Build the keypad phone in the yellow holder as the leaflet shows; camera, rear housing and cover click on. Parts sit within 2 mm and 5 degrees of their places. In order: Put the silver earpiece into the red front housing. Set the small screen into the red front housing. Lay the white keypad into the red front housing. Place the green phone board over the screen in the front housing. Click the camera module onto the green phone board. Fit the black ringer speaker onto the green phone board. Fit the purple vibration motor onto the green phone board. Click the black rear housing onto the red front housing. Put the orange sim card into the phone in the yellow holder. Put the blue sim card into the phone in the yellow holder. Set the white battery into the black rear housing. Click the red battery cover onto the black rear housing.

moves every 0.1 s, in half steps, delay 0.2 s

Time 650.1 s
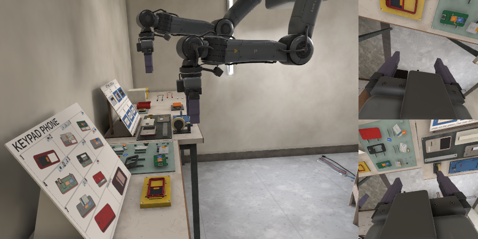C514 R466523566500600500493500600094e550481599 L508554468500600500494500600094e595506493

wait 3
Le495500511
hold
Le492498512
hold
Le487496509
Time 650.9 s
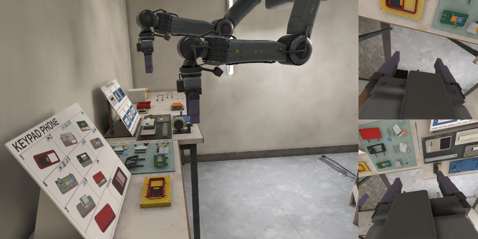C514 R466523566500600500493500600094e550481599 L508554468500600500494500600094e594506494

hold
R504504502 L502498505e487496509
R519514512500504500500 L510498516
R537524523500512500500 L517494533
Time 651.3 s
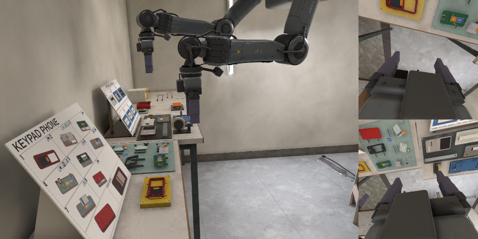C514 R466523566500600500493500600094e550481599 L508554468500600500494500600094e592505496

R566530542500518500500 L530490560
R585530554500524500500 L538484580
R594530561501526498500 L546482591
R596526562501526498500 L547482593e550504552
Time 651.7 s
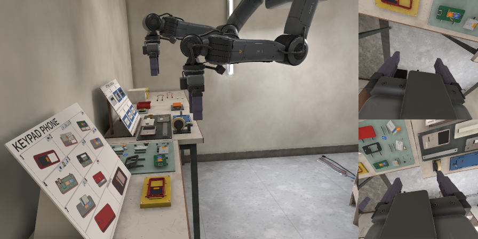C514 R474527571500600500501500600094e558489603 L511553476500600500493500600094e595506501

R597520560500526500500 L545482592e547502549
R597518560500528500500 L543482591e550502534
R597514560501528498500 L542484589e554502516
R594510561501526498500 L538484580
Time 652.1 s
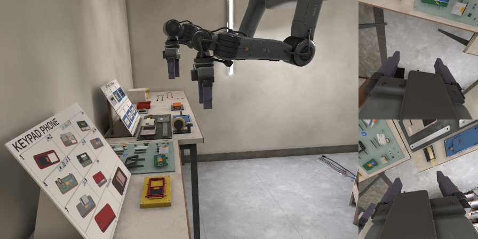C514 R495532584499600500521500598094e578502614 L521548496500600500493500600094e606507512

R594506561500526500500 L529488557
R596502562500526500500 L516494535
R595498560501528498500 L508498515
R594496559501528498500
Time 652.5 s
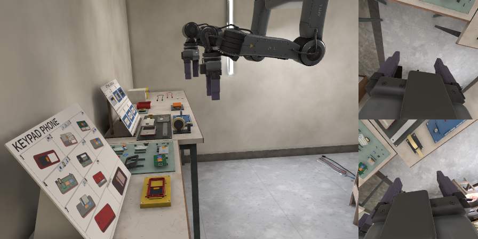C514 R517535598499600500541500591094e598508625 L529545513500600500494500600094e616507515

R593492560500526500500
R585488554500522500500
R562484541501516498500
R537484523501512498500
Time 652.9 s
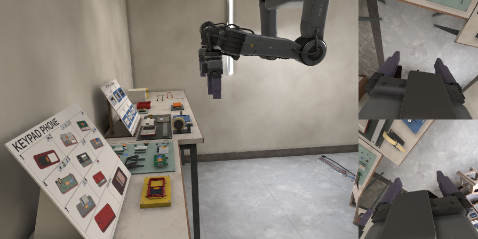C514 R538533611499600500559500581094e620507634 L530545515500600500494500600094e616507515

R515492510
hold
hold
R500500500
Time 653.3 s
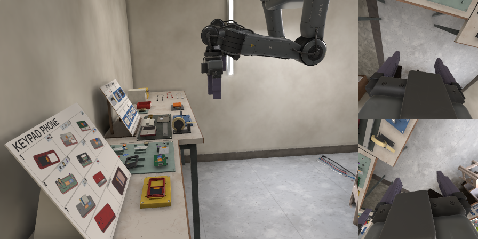C514 R547531617500600500566500575094e630504638 L530545515500600500494500600094e616507515

hold
Le504502488
Le506504476
hold
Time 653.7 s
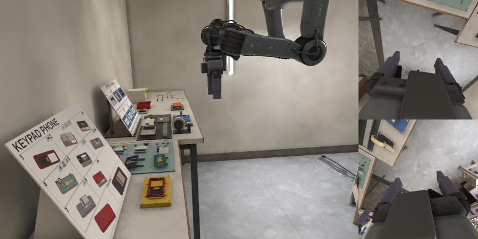C514 R547531617500600500566500575094e630504638 L530545515500600500493500600094e616507515

hold
hold
B502500500
B510498499
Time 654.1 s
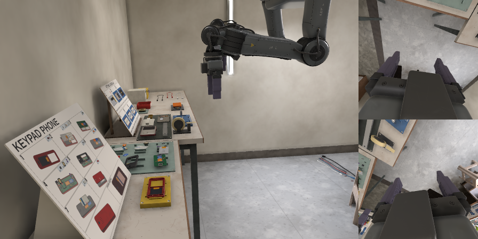C514 R547531617500600500566500575094e630504638 L530545515500600500494500600094e617508512

B523496498
B535495498
B545493497
B554492496
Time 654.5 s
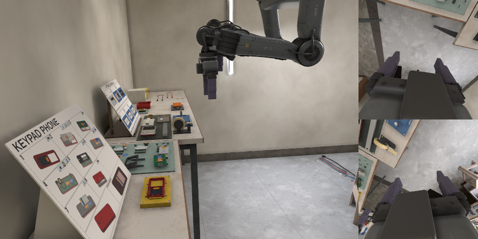C514 R541531618500600500566500575094e626504639 L524545516500600500494500600094e613508513

B559491496
B562490496
B563490496
B560490496
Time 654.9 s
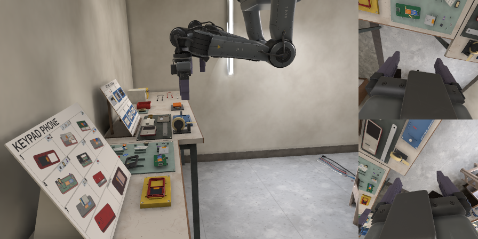C514 R517531621500600500567500574094e604504640 L499545519500600500495500600094e589508515

B555491496
B548492496
B538494497
B527496498
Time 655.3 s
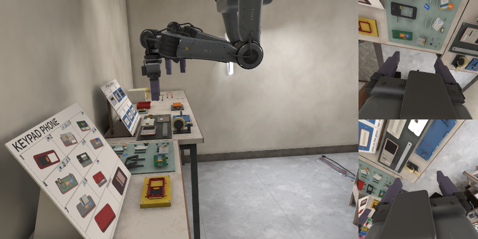C514 R492531625500600500568500573094e578504643 L472545523500600500496500600094e562508518

B515498499
hold
hold
hold
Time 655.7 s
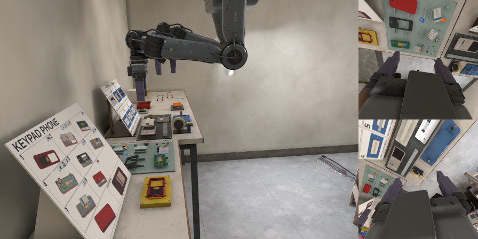C514 R482531627500600500568500573094e565504645 L461545525500600500497500600094e549508520

hold
hold
hold
R500502500 L500502500
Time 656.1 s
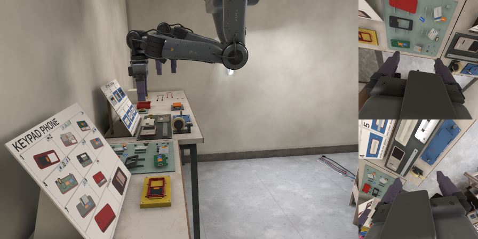C514 R482531626500600500568500573094e566504645 L462545525500600500497500600094e549508519

R500512500e500512500 L500512500e500512500
R500526500e500528500 L500526500e500528500
R500540500e500540500 L500540500e500540500
R500548500e503542499 L500548500e501542498
R500552500e504540497 L500552500e502542496
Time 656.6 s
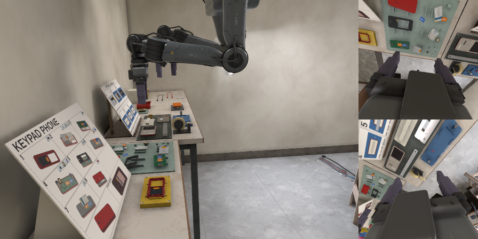C514 R482535627500600500568500573094e566507645 L462549525500600500497500600094e549510519

R500546500e503540499 L500546500e502540496
R500540500e500540500 L500540500e500540500
R500538500e499540502 L500538500e500540500
R500538500e499540502 L500538500e500540500
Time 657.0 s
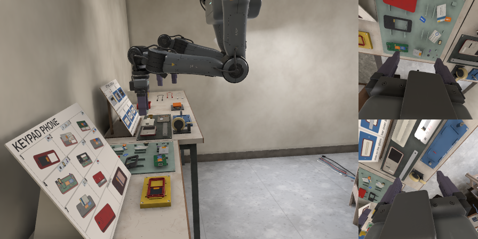C514 R482546627500600500568500573094e566516644 L462560525500600500497500600094e549520519

R500538500e500540500 L500540500e500540500
R500538500e500540500 L500540500e500540500
R500540500e500540500 L500538500e500540500
R500540500e500540500 L500538500e500540500
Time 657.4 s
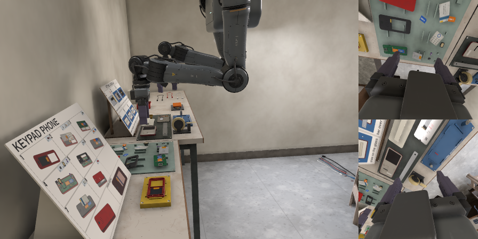C514 R482554627500600500568500573094e566525644 L462568525500600500497500600094e549528519

R500532500e497540501 L500532500e500540504
R500520500e495536502 L500520500e498534508
hold
hold
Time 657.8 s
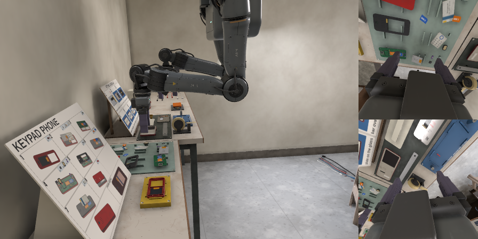C514 R482562626500600500568500573094e566534645 L462576525500600500497500600094e549537519

hold
hold
hold
L505506509500496500460
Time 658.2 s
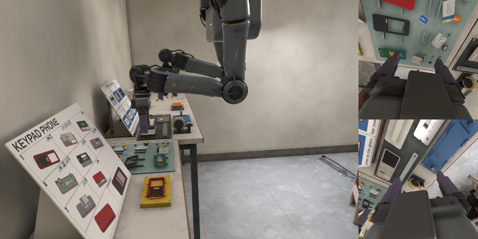C514 R482562627500600500568500573094e566536645 L462576525500600500497500600094e549539520

L511514523500492500460
L520524542500488500460
L527532561500482500500
L532540577500476500500
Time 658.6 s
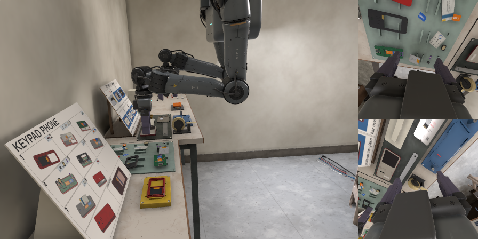C514 R482562627500600500568500573094e566536645 L464578528500600500493500600094e550539519

L537546586500474500460
L537550581502476501460
L531550570502478501465
L521546550503484499500
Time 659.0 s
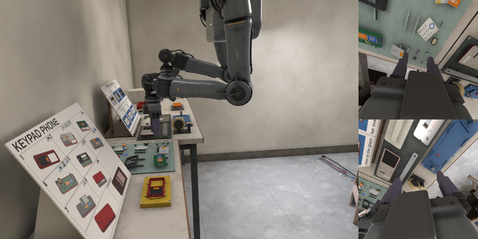C514 R482562627500600500568500573094e566536645 L471587545500600499475501597044e553540511

L511538529503490499500
L505524513
L503512504
L500506500500500500500
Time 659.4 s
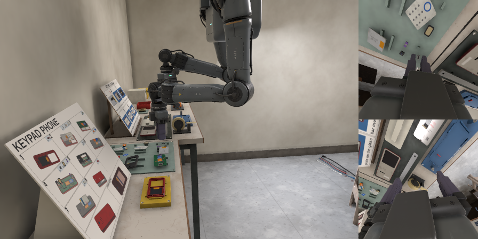C514 R482562627500600500568500573094e566536645 L475597555500600500465500594016e551540507

hold
hold
hold
hold
L500506500
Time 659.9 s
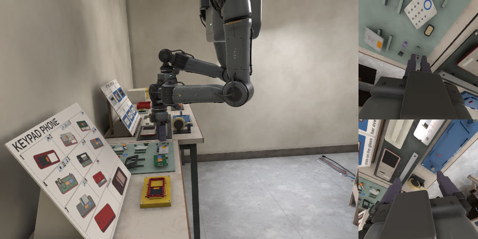C514 R482562627500600500568500573094e566536645 L475598555500600500465500594016e551540507

L498512499
L498514499
L500514500
L500512500
L500508500
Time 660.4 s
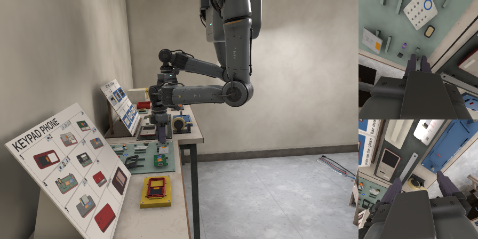C514 R482562627500600500568500573094e566536645 L475600555500600500465500594016e551540506

hold
hold
hold
L500500500500500500492
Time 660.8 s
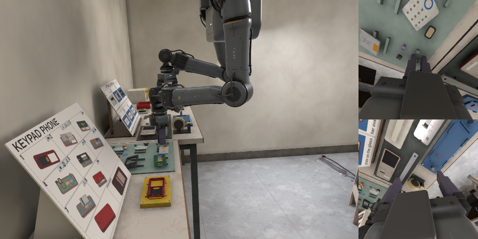C514 R482562627500600500568500573094e566536645 L475602555500600500465500594016e550540506

hold
hold
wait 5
L500494500
L500484500
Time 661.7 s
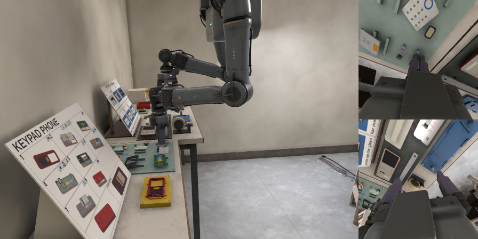C514 R482562627500600500568500573094e566536645 L475602555500600500465500594007e550540506

L502476501
L501470498
L500468487
L498470471500502500500
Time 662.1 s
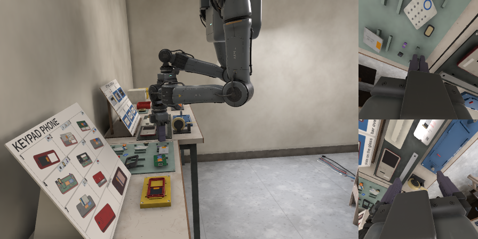C514 R482562627500600500568500573094e566536645 L475598555500600500465500594007e551540506

L500478443500506500500
L501488417500508500500
L501494394500508500500
L500498381500508500500
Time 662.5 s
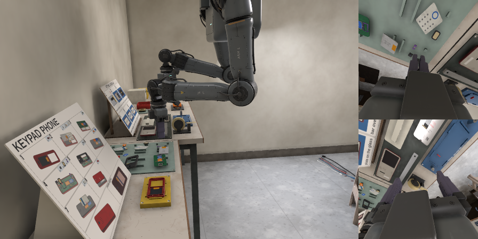C514 R482562627500600500568500573094e566536645 L475592545500600500468500595007e555540507

L501500375497508501500
L501500375497510501500e515496529
L499500374500510500500e497498539
L498502376500508500500e484500534
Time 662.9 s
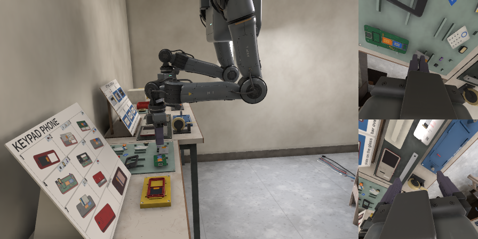C514 R482562627500600500568500573094e566536645 L476591519500600500474500596007e564538510

L498500376498508499500
L498500376498510499500
L498500376497510501500
L499498374497510501500
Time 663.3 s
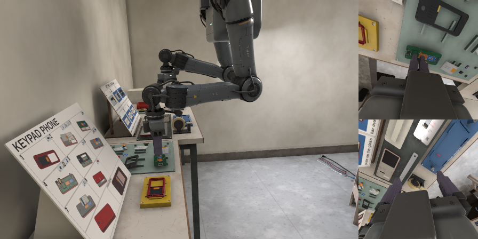C514 R482562627500600500568500573094e566536645 L476592492500600501480499598007e561538518

L497498373500510500500
L497498375500510500500
L497498375497508501500
L498500376497508501500
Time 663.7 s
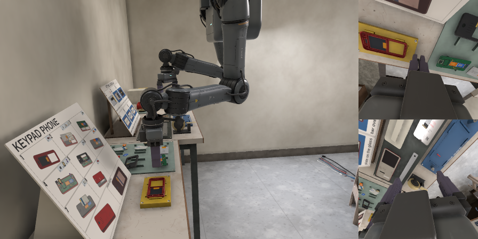C514 R482562627500600500568500573094e566536645 L476592464500600501488499599007e549540517

L498504386500508500500
L497508403500508500500
L498512433
L501516461498502499500
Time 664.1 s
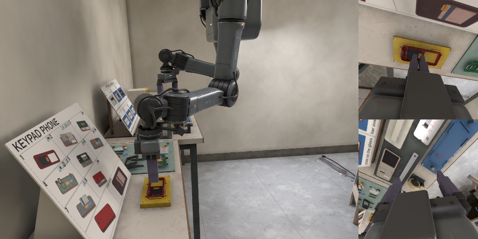C514 R482562626500600500568500573094e566536645 L476592439500600501494499600007e537540505

L501516483498502499500
L498508495
hold
L500500500
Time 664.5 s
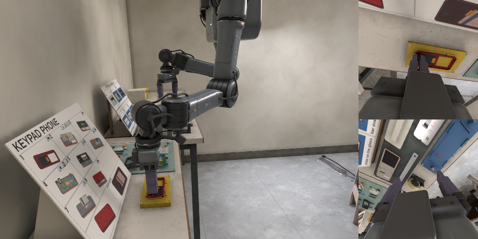C514 R482562626500600500568500573094e566536645 L476596431500600500497500600007e535539496

hold
hold
L499500502
hold
hold
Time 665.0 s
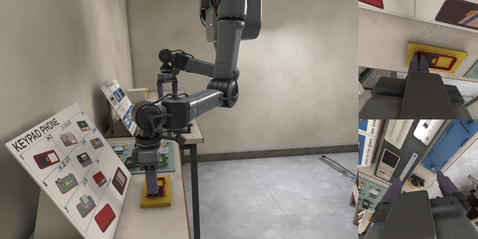C514 R482562627500600500568500573094e566536645 L476596431500600500497500600007e535539496

L500504500
L502508501
L502508501
L500508500
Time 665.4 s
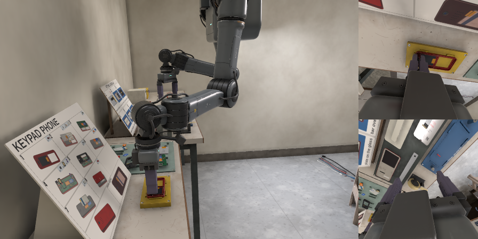C514 R482562627500600500568500573094e566536645 L476596431500600500497500600007e535539496

L500506500
L500504500
hold
hold
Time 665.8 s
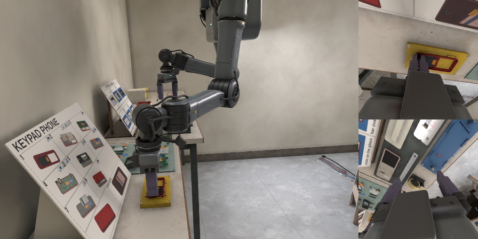C514 R482562627500600500568500573094e566536645 L476598431500600500497500600007e536539495

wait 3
L500500500501498498506
hold
L500500500500500500500
hold
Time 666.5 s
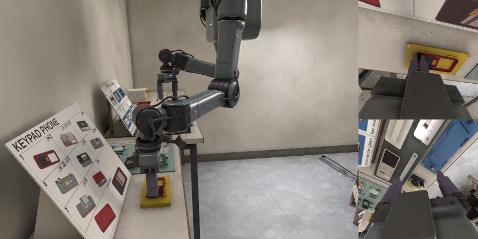C514 R482562627500600500568500573094e566536645 L476598431501600500496500600007e536539495

hold
hold
hold
hold
